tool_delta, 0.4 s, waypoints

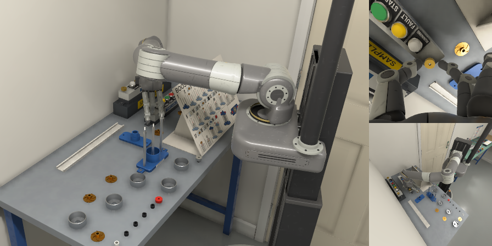R -98 967 1677, 0 100 1, 24 1 -97, 36, tips 0 -31 175, 30 118 162, 0 28 179, -30 120 160. Base. Camera 1903, 3 53 85, 100 -6 0

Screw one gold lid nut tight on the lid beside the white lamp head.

R501499501501500468489t500501500i500506494m500500500r500504496
